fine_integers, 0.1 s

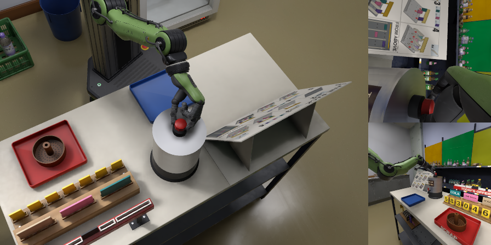R 651 -453 1110, 22 -73 -65, 96 28 0, 14, tips 15 27 124, 15 68 125, 6 43 71, -10 40 63. Base. Camera 918 -890 2058, -24 41 -88, 76 64 9
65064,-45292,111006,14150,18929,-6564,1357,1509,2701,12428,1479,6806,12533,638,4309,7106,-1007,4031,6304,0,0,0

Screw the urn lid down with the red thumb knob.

65089,-45375,110974,15619,19085,-6354,0,1609,4301,11928,1722,4943,12041,638,4309,6806,-1007,4031,6004,2,-1,0
